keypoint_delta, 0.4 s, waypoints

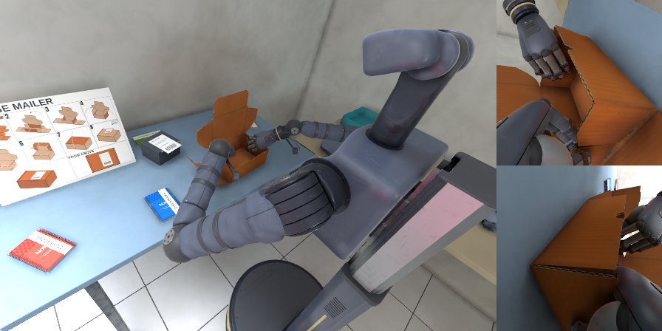R 117 668 897, -49 71 51, -71 2 -71, 4, tips 10 38 122, 20 57 124, 4 58 124, -13 58 121, -27 58 109. L -28 649 752, -42 83 37, -66 0 -75, 0, tips 15 -40 124, 21 -51 125, 5 -52 125, -13 -52 122, -28 -50 109. Base. Camera 703, 10 65 75, 99 -15 0

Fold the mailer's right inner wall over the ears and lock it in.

R502532506496501496503501502t506507499i500497499m501499500r500499500 L498505505502502497502502497t505467483i497527484m500504498r500502499l500499500 B500500500
